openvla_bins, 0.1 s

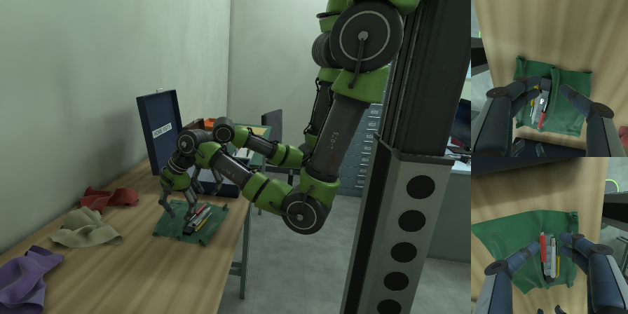R -100 121 1076, 4 96 26, 97 3 -26, 30, tips 0 -24 145, 12 23 147, -12 23 146. L -169 172 897, 7 94 33, -98 1 19, 30, tips 0 24 146, 12 -23 147, -12 -23 147. Base. Camera 1356, 5 -95 -31

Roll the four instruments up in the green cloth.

127 127 128 128 127 127 61 128 128 128 128 128 128 128 128 128 128 128 128 128 128 128 60 128 128 128 128 128 128 128 128 128 128 128 128
